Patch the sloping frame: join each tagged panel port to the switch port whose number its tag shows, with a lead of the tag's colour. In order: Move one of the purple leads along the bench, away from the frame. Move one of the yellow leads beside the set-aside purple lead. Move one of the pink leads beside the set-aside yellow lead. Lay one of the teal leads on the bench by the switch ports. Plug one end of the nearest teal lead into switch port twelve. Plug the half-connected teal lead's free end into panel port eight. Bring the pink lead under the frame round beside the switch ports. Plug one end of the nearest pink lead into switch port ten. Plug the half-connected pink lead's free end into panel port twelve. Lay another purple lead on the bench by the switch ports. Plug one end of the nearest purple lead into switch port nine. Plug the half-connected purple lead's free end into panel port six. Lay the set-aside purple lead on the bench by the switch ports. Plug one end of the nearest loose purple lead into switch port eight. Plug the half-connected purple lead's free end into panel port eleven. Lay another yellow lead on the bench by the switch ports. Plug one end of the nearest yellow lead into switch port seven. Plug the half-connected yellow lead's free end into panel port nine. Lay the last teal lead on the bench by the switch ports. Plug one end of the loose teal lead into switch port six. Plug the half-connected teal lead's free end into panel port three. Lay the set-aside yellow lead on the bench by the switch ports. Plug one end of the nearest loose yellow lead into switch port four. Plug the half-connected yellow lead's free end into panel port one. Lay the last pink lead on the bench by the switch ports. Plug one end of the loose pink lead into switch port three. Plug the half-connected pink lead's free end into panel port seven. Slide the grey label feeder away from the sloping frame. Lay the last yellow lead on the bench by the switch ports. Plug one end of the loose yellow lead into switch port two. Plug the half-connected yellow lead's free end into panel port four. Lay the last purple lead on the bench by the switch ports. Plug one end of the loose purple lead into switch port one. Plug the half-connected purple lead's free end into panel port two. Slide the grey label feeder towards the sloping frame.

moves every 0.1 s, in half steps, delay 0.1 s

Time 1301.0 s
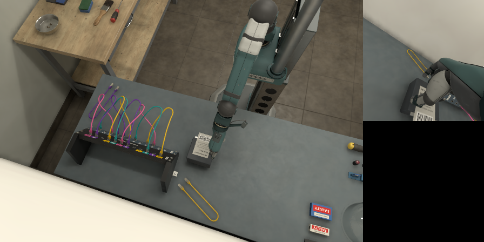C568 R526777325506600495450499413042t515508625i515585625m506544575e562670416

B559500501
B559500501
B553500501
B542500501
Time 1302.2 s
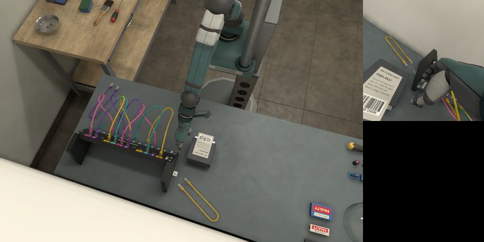C568 R491778335506600495450499413042t515508625i515585625m506544575e527670427

hold
hold
R500518500
R500538500
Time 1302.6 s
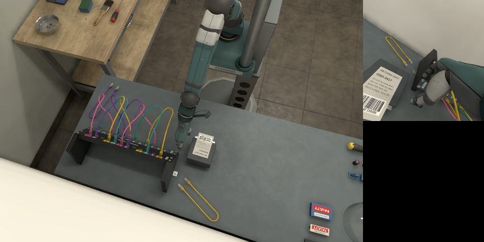C568 R492778335506600495450499413042t515508625i515585625m506544575e527670427

R500562500
R498574501
R500576500
R500570500
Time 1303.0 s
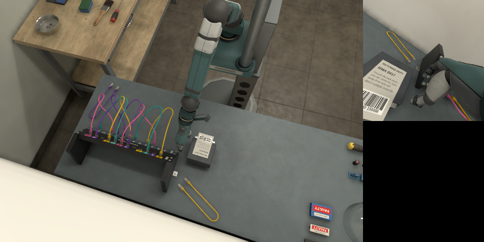C568 R492789335506600495450499413042t515508625i515585625m506544575e525675422

R502560499
R503550501
R503540501
R500534500
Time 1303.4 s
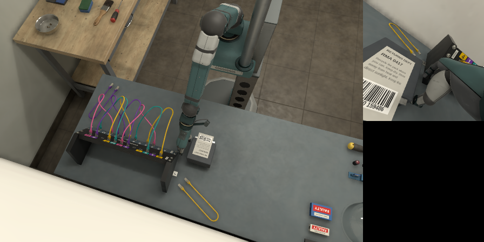C568 R492802335506600495450499413042t515508625i515585625m506544575e523682416

R500520500
hold
hold
R500498500
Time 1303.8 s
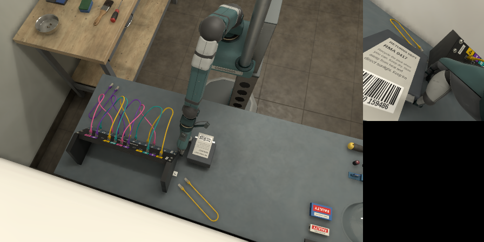C568 R492807335506600495450499413042t515508625i515585625m506544575e522685414

hold
hold
R510500498500498500500
R520500495
R525500493499498498500
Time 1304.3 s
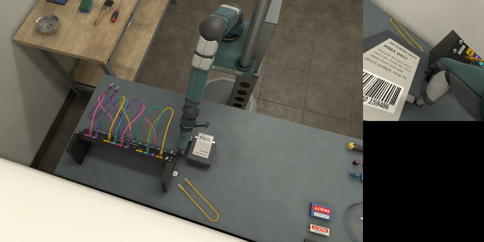C568 R492806335506600495451499413042t515508625i515585625m506544575e522685414

R527498492499496498500
R529498491t505500500
R522498490500498500500t508501501
R517502490500498500500t510502501
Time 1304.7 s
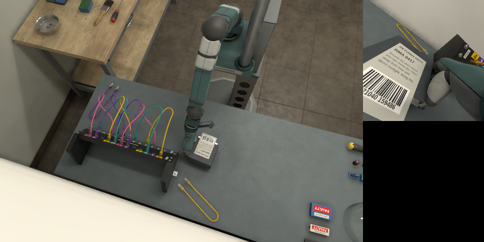C568 R499806333508600494453499412043t508507624i515585625m506544575e525685413

R513500494500496500500t508501501
R515502495t510502501
R512504497t511501500
R503502501t512501500i503499500
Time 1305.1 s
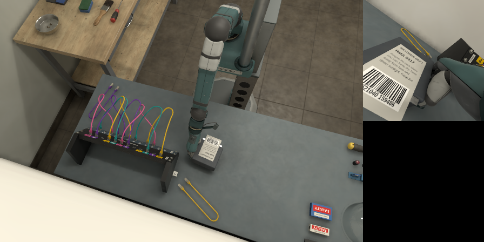C568 R505806331510599494454499411042t510508624i513587625m506544575e528685412

R495502503t512501500
Rt512500501i504498501
R488500503
Rt510501500
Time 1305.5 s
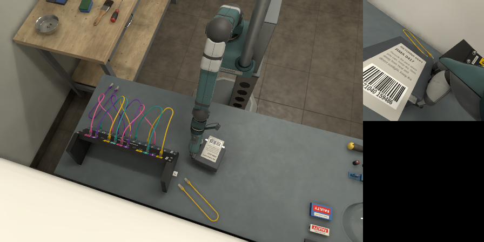C568 R506806330510599494455499411042t514508624i515586625m506544575e528685412

Rt505501500i501498500
R491500504t499505500i499495500m500500498
R481496507500502500500t497509500i499492500m501500497
R471490509500504500500t496500500i498502500m500499500
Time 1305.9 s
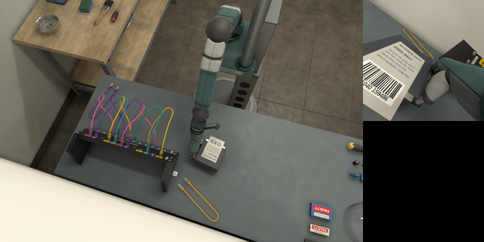C568 R506806331509599494455499411041t519508625i517584626m506544575e528685412

R471474509500506500500
R477456508
R486432507
R493418503
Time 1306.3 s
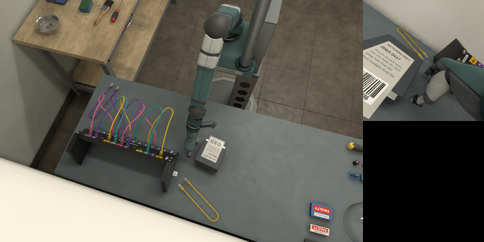C568 R500801332508599494452499412040t515509625i515585626m506543574e526682415

R498416501
R500422500
R500438500
R498456501
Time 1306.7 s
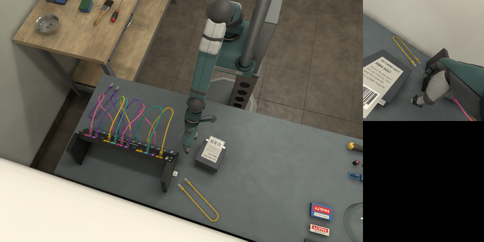C568 R499785333508599494452499412041t515508625i515585626m506543574e529673423

R498478501
hold
hold
hold
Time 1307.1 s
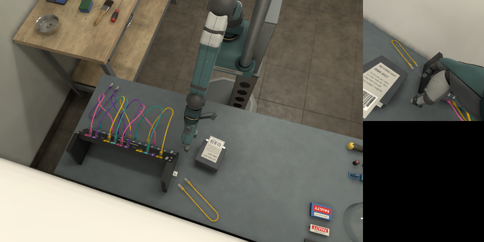C568 R499779333508600494452499412041t515508625i515585626m506543574e530670426

Rt500499500i500501500
Rt500495500i500506500
Rt500489500i500513500
Rt500483499i501514499
Rt500487499i500514498
Rt500491499
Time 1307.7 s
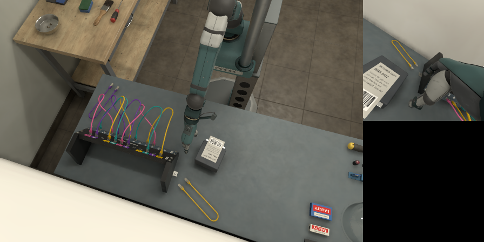C568 R499779333508600494452499412057t515498625i515597626m506543574e530670425

Rt500495499i500505499
hold
hold
R496504486499504498500t500511501i500489501
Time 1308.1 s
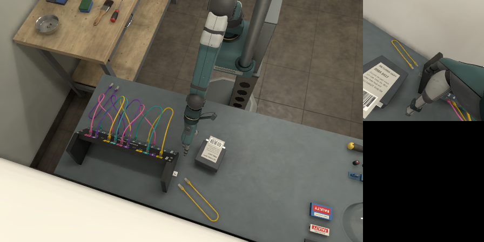C568 R499779333508600494452499412071t515489623i515605624m506543574e530670425

R493510470498506496500i500488501
R487520453497508493500t500513501i500487501
R482528438496512491500t500509497i500491495
R479540422495516489500
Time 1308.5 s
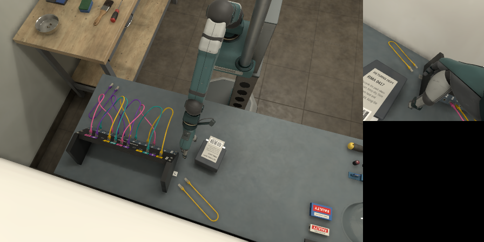C568 R497782326511599492448499415052t515501625i515592625m506543574e528674422

R477550409493518486500t500504495i500496494
R476558407493520486500t500503499i500499500
R477562414493520486500t500505501i500496501m500500498
R482558429493520486500t500501498i500500499m500501500
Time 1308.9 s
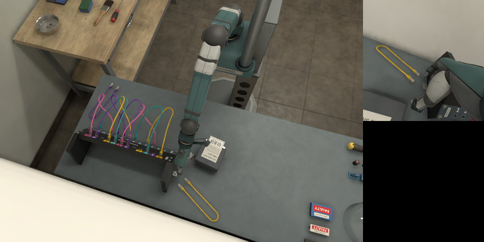C568 R493792307520597487437503422043t515507621i515586621m506543574e524690409

R487552444492516488500t500502498i500498499
R491538462494512492500t500505497i500496499m500500499
R493528477496508495500t500499498i500502499m501500500
R496514486496504497500
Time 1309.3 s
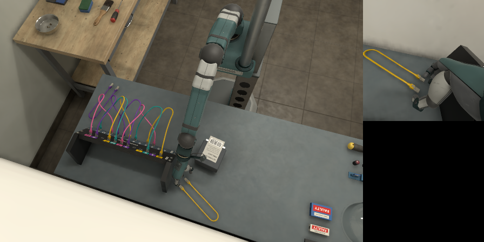C568 R491802296526595482430506429037t515511619i515582620m506544574e522708402

Rt499496499m500500501
hold
Rt500499500
hold
hold
